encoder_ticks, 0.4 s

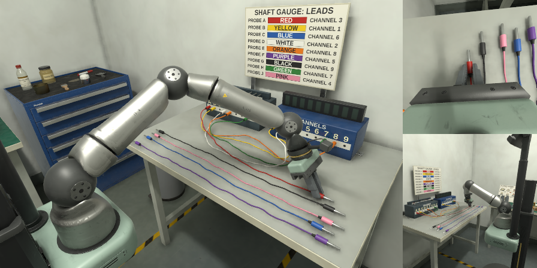R joints -3 62 -56 82 33 40 40, 570 -407 16, 0 -50 -87, -100 -1 0, 12. Torso joints 410. Base. Camera -68 -597 557, 60 64 -47, 70 -71 -7
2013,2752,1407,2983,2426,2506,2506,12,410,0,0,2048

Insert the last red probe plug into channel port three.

2007,2702,1403,2994,2403,2513,2463,0,410,0,0,2048
